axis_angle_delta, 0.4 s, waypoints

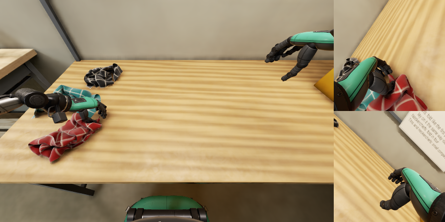R 509 -365 1058, 19 3 -98, 97 17 20, 70, tips 15 4 124, 21 89 125, 4 89 125, -13 90 122, -27 89 109. L 464 304 836, 0 0 -100, -77 64 0, 26, tips 15 -29 123, 21 -70 125, 4 -71 125, -13 -69 121, -28 -71 109. Base. Head 0 42. Camera 144 -1 1272, 64 0 -77, 0 -100 0

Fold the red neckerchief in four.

right position: 0.1 0.1 0.0; rotation: -0.34 0.75 -0.57 0.2; gripper: 7.0; thumb: 0.0 0.0 0.0; index: 0.0 -0.1 0.0; middle: 0.0 0.0 0.0; ring: 0.0 -0.1 0.0; little: 0.0 0.1 0.0
left position: -0.4 0.3 -0.4; rotation: -0.92 0.40 -0.05 0.2; gripper: 1.7; thumb: 0.0 -0.2 0.1; index: 0.0 0.7 0.0; middle: 0.0 0.7 0.0; ring: 0.0 0.7 0.0; little: 0.0 0.7 0.0
base: 0.0 0.0 0.0
